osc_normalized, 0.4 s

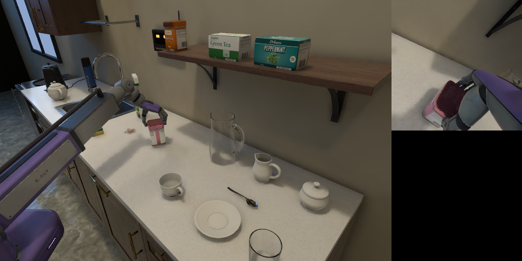R 397 668 121, -1 2 -100, 94 34 0, 76, tips 15 3 123, 21 95 122, 4 94 123, -13 92 119, -28 88 105. Camera 657 -359 619, -5 88 -47, 100 3 -5

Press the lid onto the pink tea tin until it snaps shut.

[0.000, 0.000, -0.028, 0.000, 0.000, 0.000, -0.70, 0.005, -0.139, 0.006, 0.000, 0.076, -0.013, 0.000, 0.051, 0.000, -0.005, 0.027, 0.000, 0.000, 0.013, -0.008]
